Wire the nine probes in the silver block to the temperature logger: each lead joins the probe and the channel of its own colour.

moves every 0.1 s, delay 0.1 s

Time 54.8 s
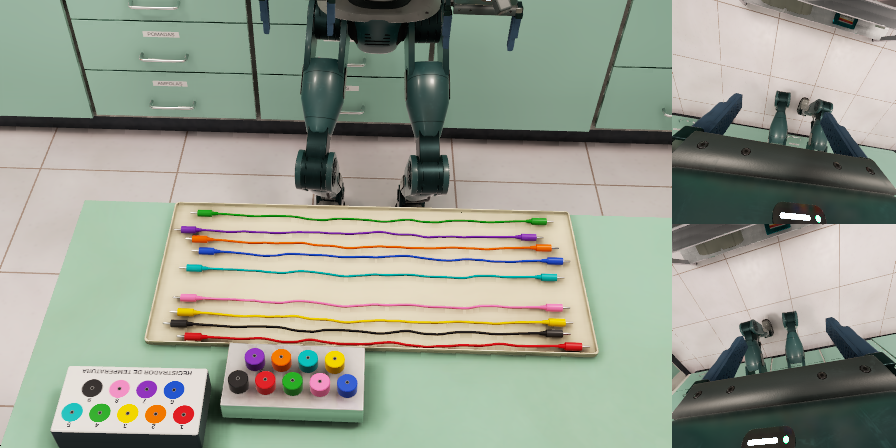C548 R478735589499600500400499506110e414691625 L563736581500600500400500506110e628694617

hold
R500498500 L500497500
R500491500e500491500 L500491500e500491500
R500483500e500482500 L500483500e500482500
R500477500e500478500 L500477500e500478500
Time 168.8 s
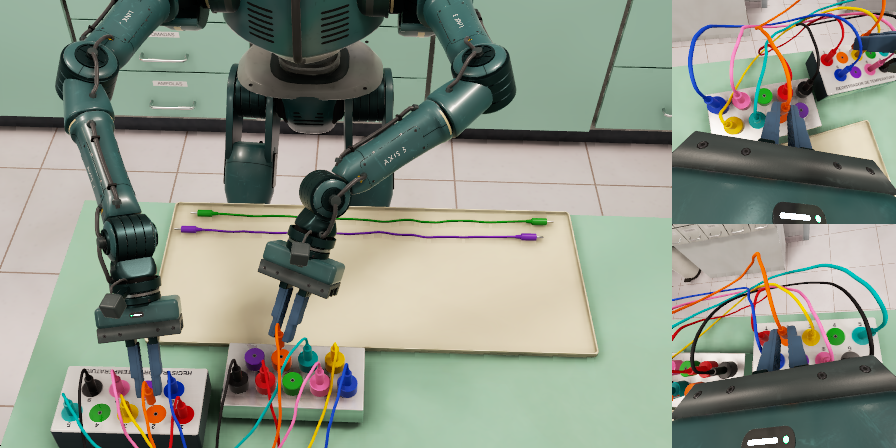C548 R431757403509574433401499485012e402699509 L476754426469574440411499545012e552695502

R500508500 L500508500
R500506500 L500505500
R500505500 L500505500
R500505500 L501506500
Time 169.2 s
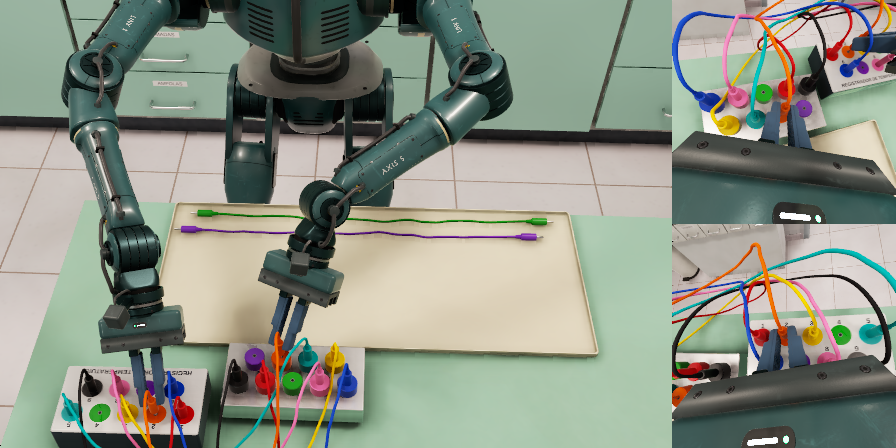C548 R431761403509574433401499485012e403703509 L475757426469574440411499545012e551698502

hold
L500506500
hold
hold
R500508500 L500509500
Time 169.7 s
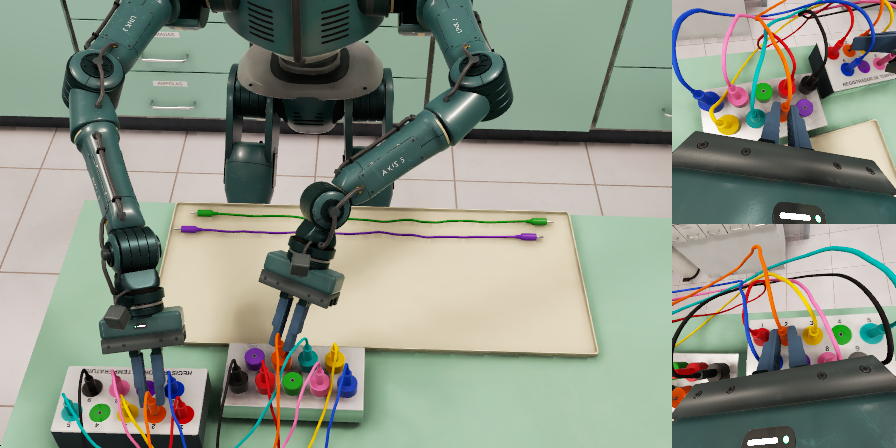C548 R431762403509574433401499485012e403703509 L476758426469574440411499545012e551698502

R499513501502500501500 L500514501
R499515501 L501517501502500499500
R499517501 L501519501
R499519502503500500500e505505498 L501521501
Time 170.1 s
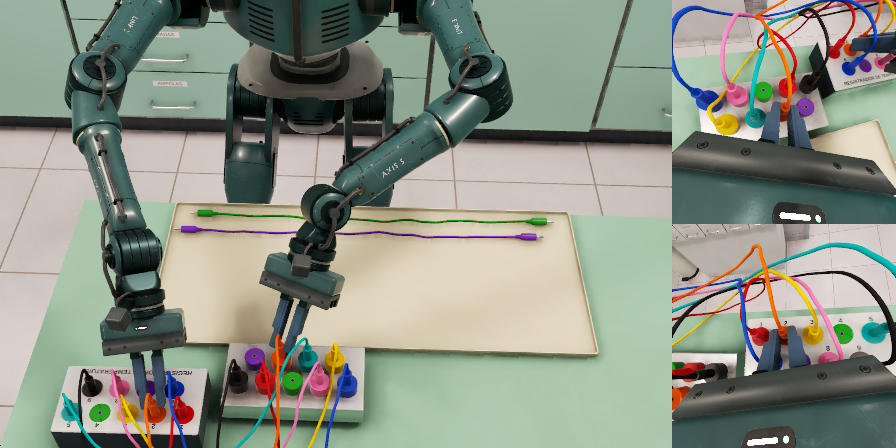C548 R431763403509573433401499485012e404704509 L476759426469573439411499545012e551700502

R499517502 L501522502504499498500
R499518502504500501500
R499517502
R499512501 L501512501
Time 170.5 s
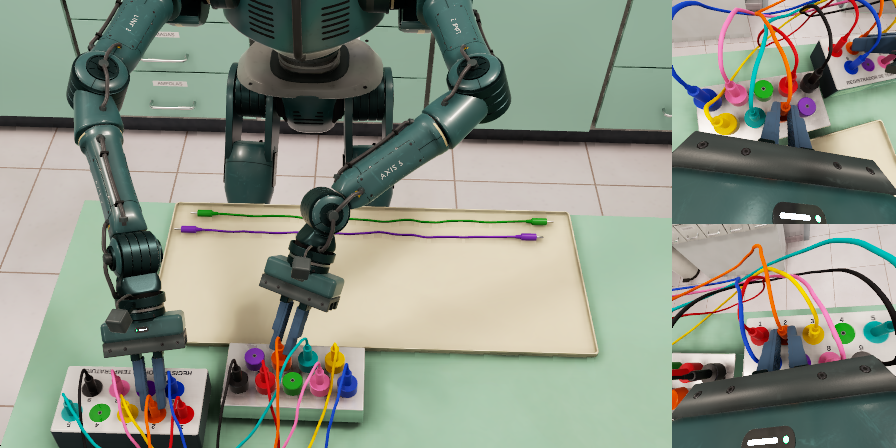C548 R431764403509573432401499485012e405704509 L475761426469572438410500544012e551700502

R499506501503500500500 L500506500503500499500
R499502500502500500500 L500501500
R500498500 L500498500
L500497500501500500500
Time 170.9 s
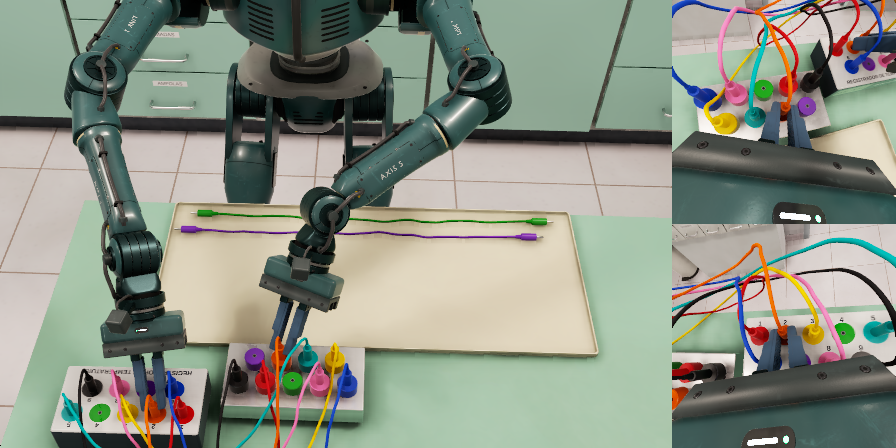C548 R431764403509574433401499485012e404704509 L476761426470574439410500544012e551700502

hold
hold
hold
R499500500 L500499500
R499501500499500500510 L500501500499500500510
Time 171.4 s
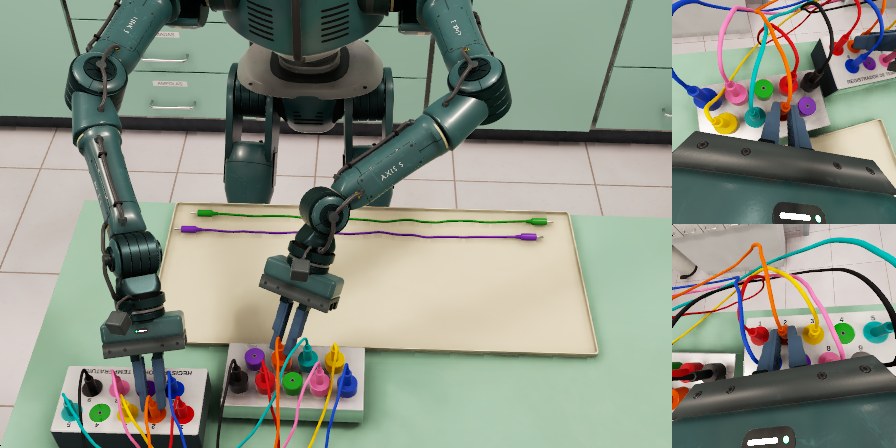C548 R431764403509575434401499485012e404704509 L476761426470574440410499544012e551700502

R499502500499500500506 L500501500499500500506
hold
hold
R501499502 L501500501
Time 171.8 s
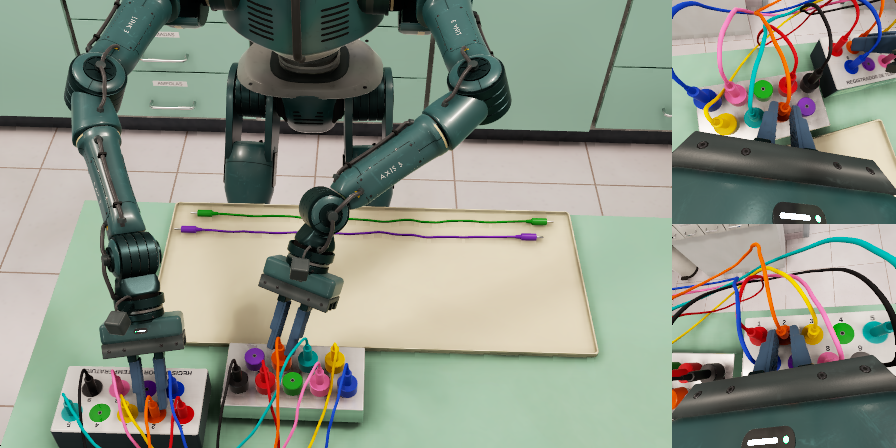C548 R431764403509574433401499485018e404704509 L475761426470574440410500544018e551700502

R500492508502499502500 L504493508501501498500
R497482516503497504500 L508483515503503496500
R496473527505495505500 L512473523504504494500
R495468534506494507500 L516468529505505493500
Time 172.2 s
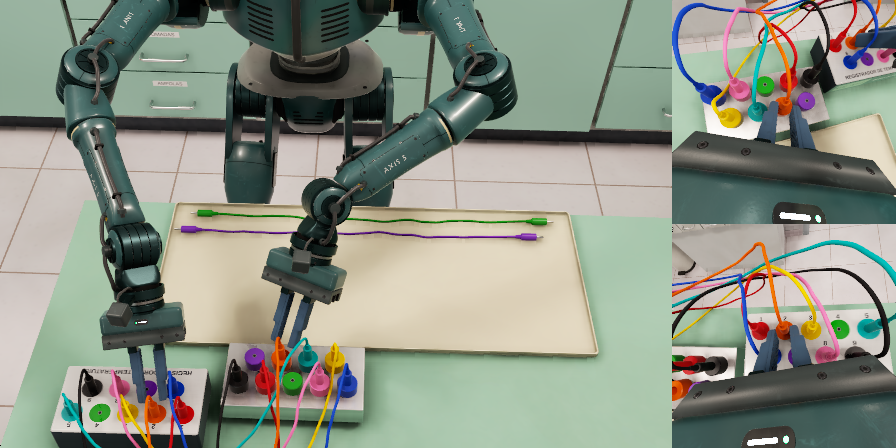C548 R430761407508576435401497483018e400699510 L477757429471576442411501546018e554697502

R497471537508492509500e479466514 L520470531506506491500e521472509
R499478538510491511505 L524477530507506489505e520474511
R501487536511490511500 L528487528508507487500e518482510
R502494533511490511500 L531495526509508487500e516487509
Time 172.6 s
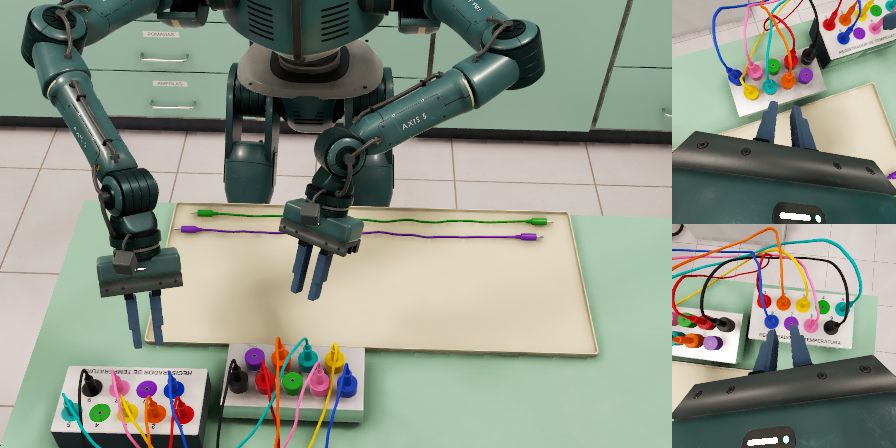C548 R429748422505583445405487472022e390685516 L486745442477584450416509554023e563685506

R504499531511490512500 L532500523509509487500
R504502530510490512500 L532503521509509487500
R504503529510490511500 L532504520508508487500
R503503528511490511500 L531503520508507487500
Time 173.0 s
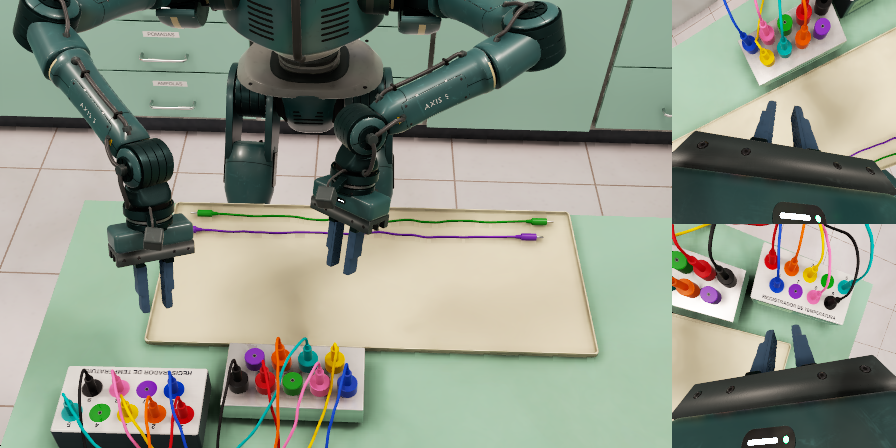C548 R430747436497591458414476455023e389680518 L500744453489592463427517566023e570681510

R504504529511490512500 L531503520508507487500
R504505529510491512500 L531504519508508487500e508493507
R503505528510491511500e509491499 L531505519508508487500
R503505528510490511500 L531506519508508487500
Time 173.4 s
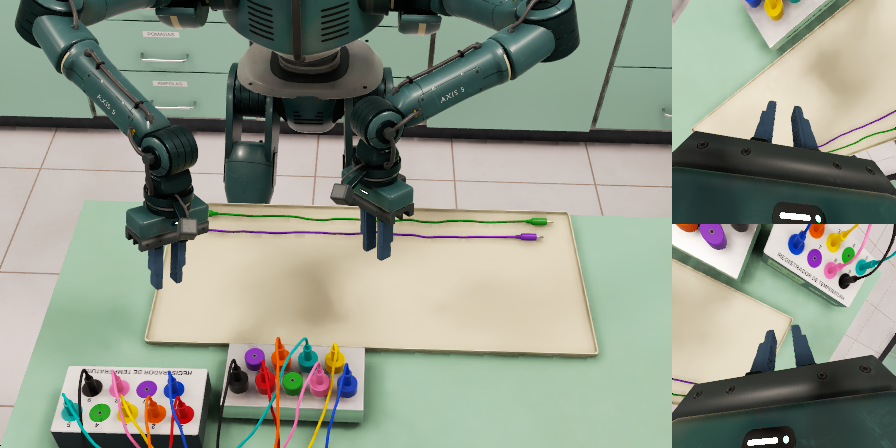C548 R432749449485595472426470439023e391677518 L513745461504597475439522576023e575679514

R503506528510490511500 L531508520508508487500
R503508528511490511500 L532509519508508487500
R503509528511490511500 L531509519508508487500
R503509528510491512500 L531510519508507487500
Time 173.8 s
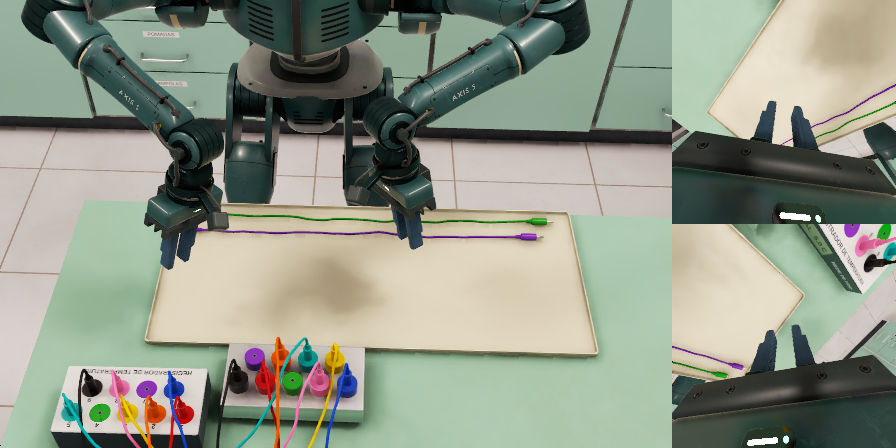C548 R433751461473595483442470424023e395674517 L527749470520597485454523585023e579678516

R503510527510491512500e516497495 L531511519508507487500
R503511527510490511500e517498495 L532512519508508487500
R503512528510490511500 L531513519508508487500e505499504
R503513528510491511500 L531514518508508487500
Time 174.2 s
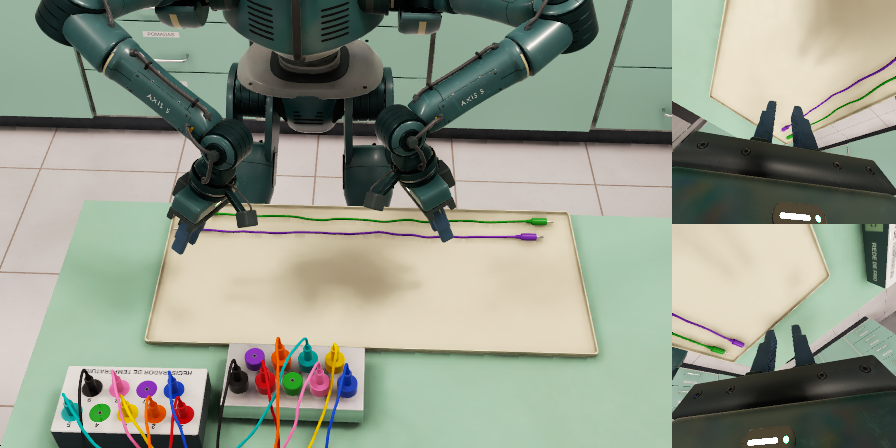C548 R435756473458591492459474413023e401674515 L541754478538592493468520593023e582679518

R503514527510491511500 L531515518508507487500
R503515526511490512500 L531517519508507488500
R502515526511490512500 L531517518507508488500
R503514527510491511500 L531516518507508487500e508515502
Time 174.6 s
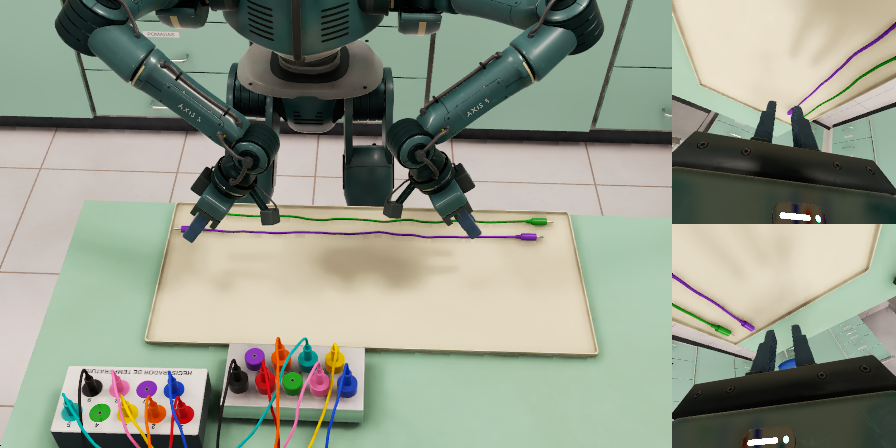C548 R436762485444583499476482404023e409677512 L555760486554584498483514598023e585681519

R503514527510491511500 L530516518508508487500e509517502
R503514526510491511500 L529515517508508488500e505512501
R503512521508492509500 L525512514506506490500
R502508515506494506500 L518509511504504492500
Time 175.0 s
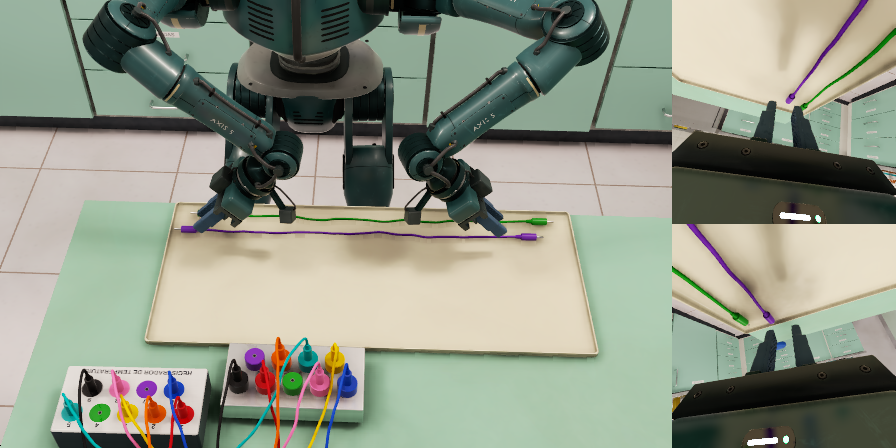C548 R437768497430572502493495400023e419682509 L568767494569572499497504600023e588686520

R501504508503497503500 L509505506503503496500
R500502503501499501500
L500500500
R500500500
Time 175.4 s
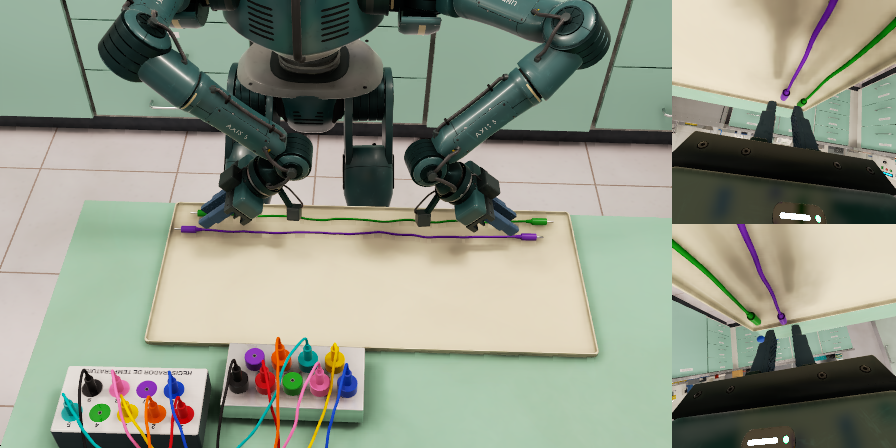C548 R438770501426567501499500400023e423684508 L573770497574567499502500600023e588688520

R500500500500500500497 L501500500499500500497
R495502500 L505503500
R490506501500501500500 L510506500e508508506
R485510501 L515510501500501500500e513515510
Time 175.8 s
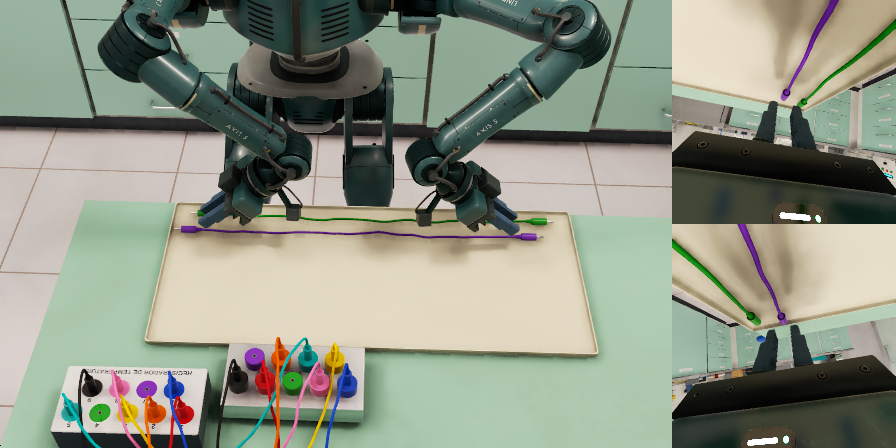C548 R437771501426567501499500400020e422685508 L574770497574567498502500600020e589688521

R484512501500501500500 L516512501e515517512
R488512501 L512512501500501500500e510513508
R494511500 L506511500e504511503
R498510499 L502509500
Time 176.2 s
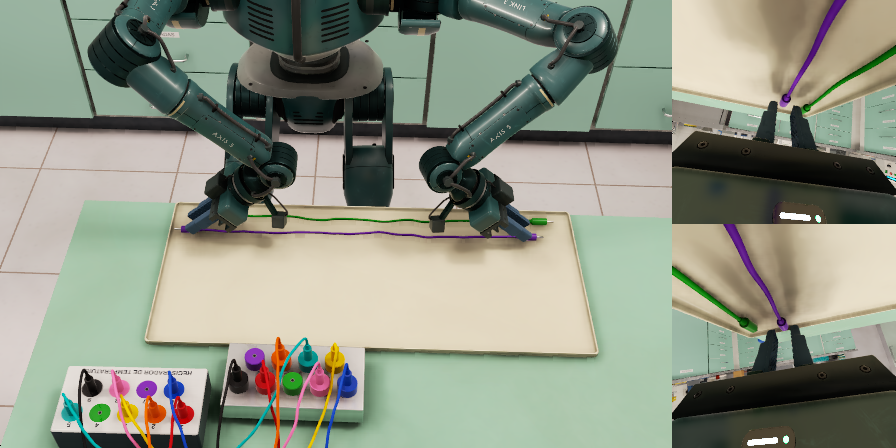C548 R431776502426567502497500400020e418687508 L580775497574567498503500600020e594694525

R500508500 L501508500
R500504500
Re496503500 L500502500
hold
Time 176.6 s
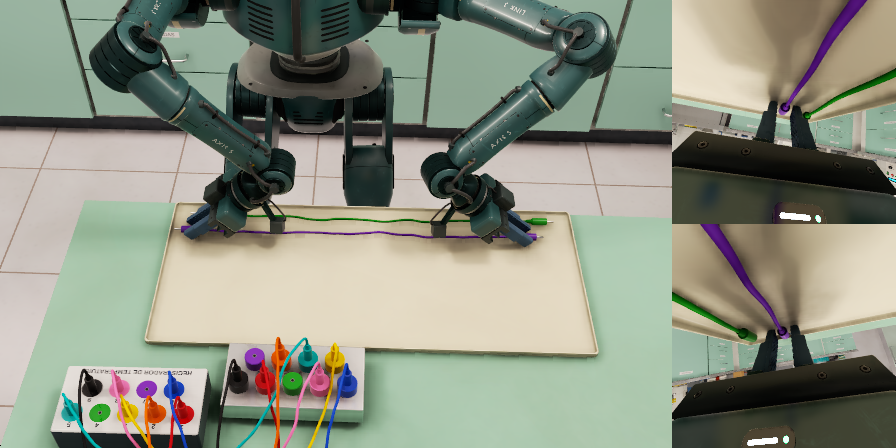C548 R430778502426567502497500400020e419689507 L581778497574567497503500600020e594696525

hold
hold
R500502500500500500480 L500502501500500500480
hold
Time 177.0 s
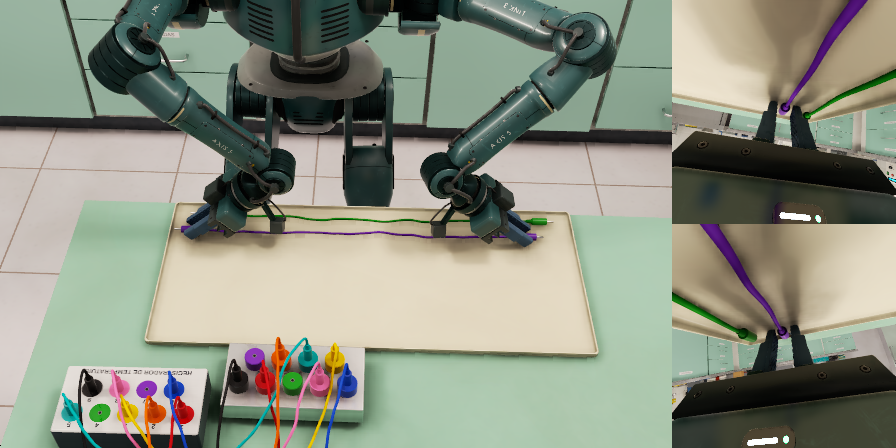C548 R430778502426567502497500400020e418690507 L581778497574567497503501600020e594697525

hold
hold
hold
hold
R503491500499500497500 L498491500500500503500
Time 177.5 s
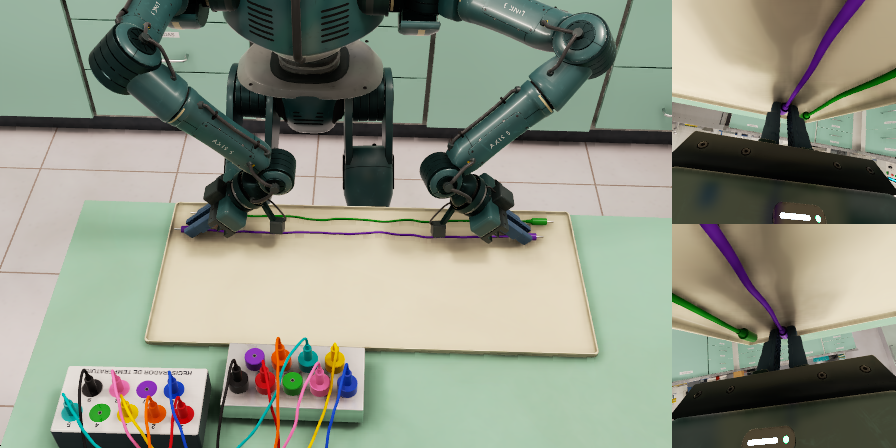C548 R430778502425566502497500400012e418690507 L581778497575567497503501600011e594697525

R506478499498500493500 L494478499499500506500
R507464496497501490500 L488465497497499510500
R506457493496501488500 L483458495496499513500
R502459488495502486500e467467517 L480459491495498515500
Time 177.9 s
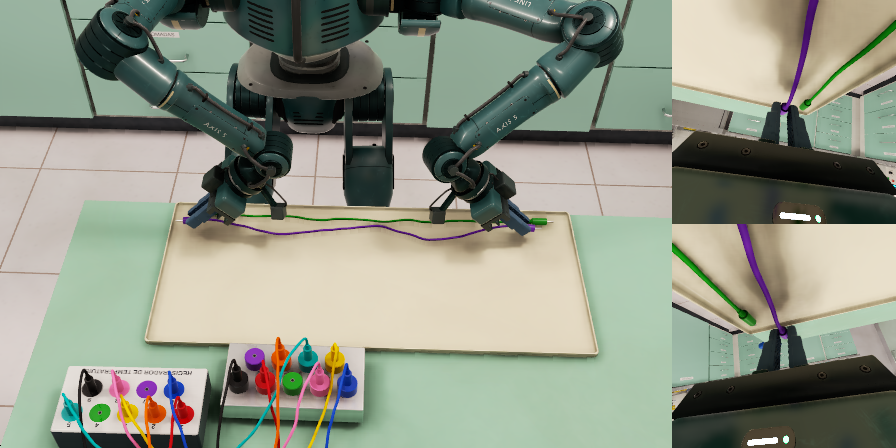C548 R432770501432573500496497400012e413682509 L578769497568573496503503600011e598693530

R499464484494503484500e464472520 L477464487495497516500
R497466481493503483500 L476467484495496517500
R496467480493503484500 L476468484495496517500
R496467480493504484500 L476468484494497517500e502489507
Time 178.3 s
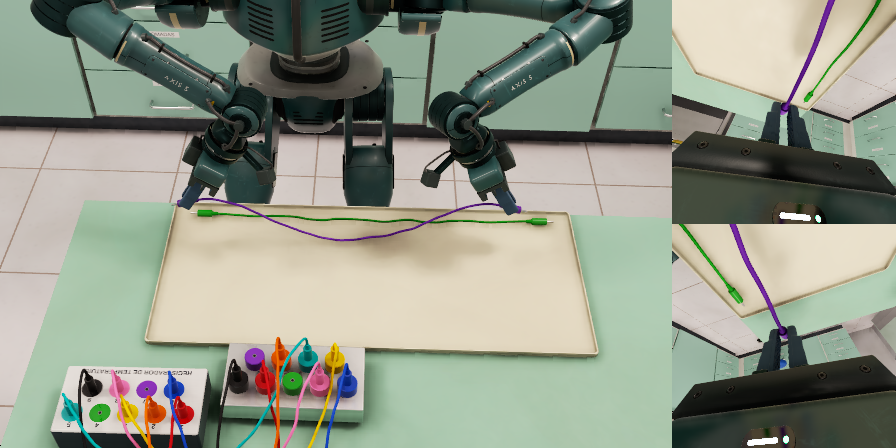C548 R433753494451587495491489401012e397670518 L568752492549587492497511599011e602687537

R495468479493504483500 L476468483494497517500
R494469478494504484500 L475469481494496517500
R493471476494504484500 L474471480494495516500
R491472473493505484500 L473473478494495516500
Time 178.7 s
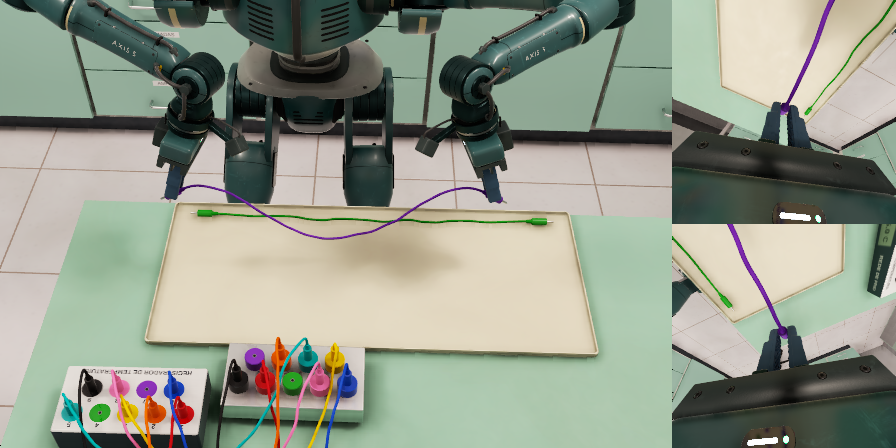C548 R430738485474596488482483403012e382667528 L558738484526596486488518598011e603683539

R489475472493506484500e480503517 L471475476494494516500
R487478470493507485500 L469478473494493516500
R485480468493508485500 L468481470494493515500e488492487
R482484466494508485500 L467484468494492515500e485492484
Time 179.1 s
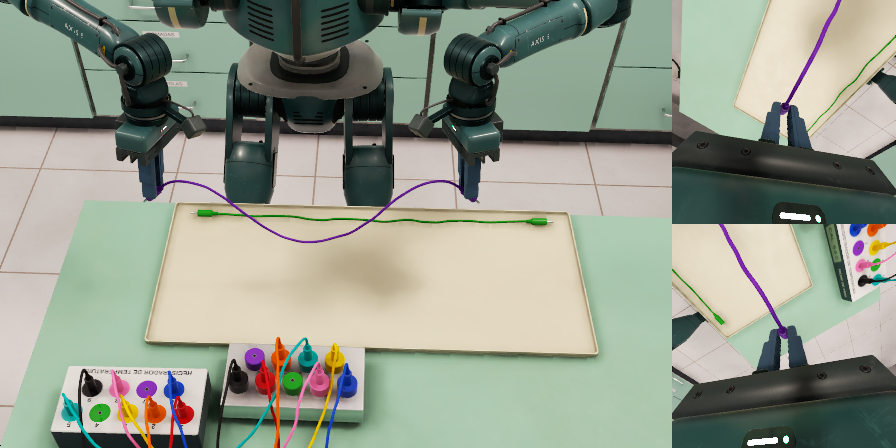C548 R426727473495598479469479407012e373669535 L545727474504598479474522594011e599680535

R480487464494509486500 L465486466494491515500e483495482
R478490462494510487500 L464491463495490514500e481498480
R476492460494510487500 L464494461495490514500e478499478
R475494459494511487500 L464495460495489513500
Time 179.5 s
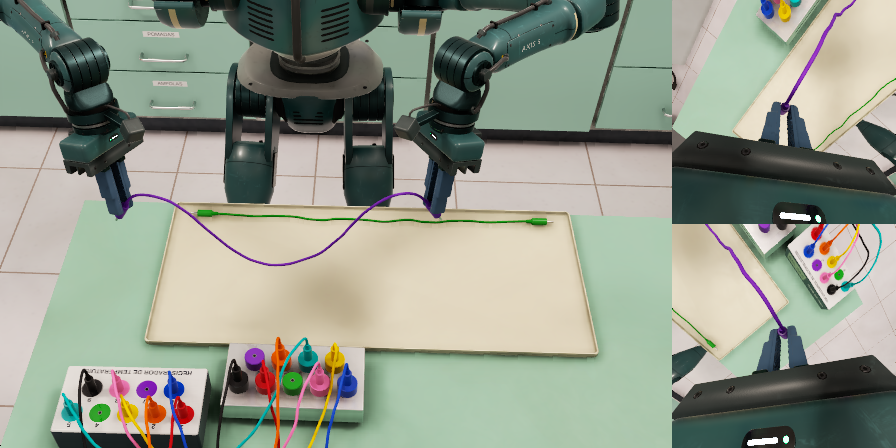C548 R417721457513595470452479415012e369673536 L530721459486594470457521588011e591677527

R474496459494511488500 L464496460495489513500
R474496459495511488500 L464497460495489512500
R474497459495511488500 L464497460495489512500
R477498460495511488500e511510485 L463498461495489512500e469503481
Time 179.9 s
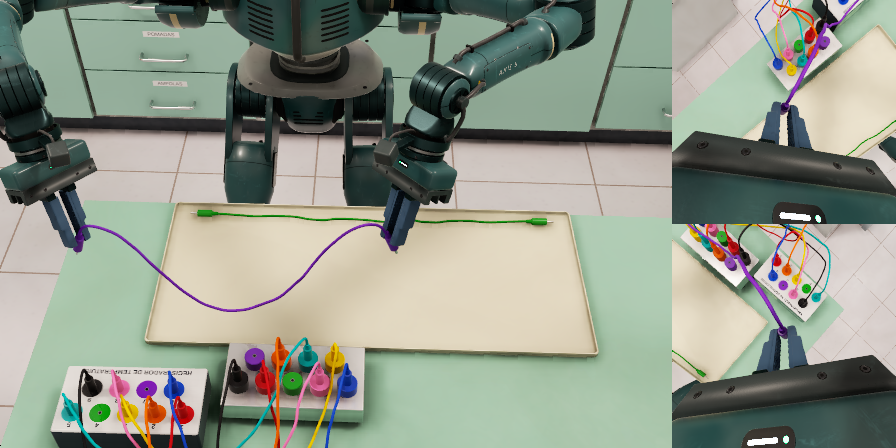C548 R405719439525588460435484425012e370679532 L513718441473588461440516578011e580678517

R483500462495511488500e514509484 L461500465495488512500e468503483
R496505466495512489500 L457504472495488511500e468503485
R510511471496513491500 L455509481496488510500
R526516480497512493500 L456514492497488508500
